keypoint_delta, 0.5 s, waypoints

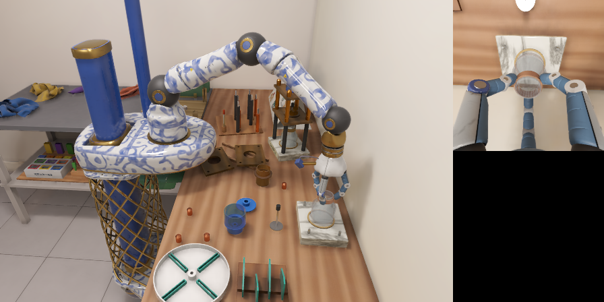R 303 630 744, 4 100 -6, 57 2 82, 42, tips 0 -30 146, 26 15 146, -24 14 146. Base. Camera 762, -1 53 85, 100 1 0

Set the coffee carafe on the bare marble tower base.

R498512501501501496507500503t500498500i501500500m499501500 B499499500
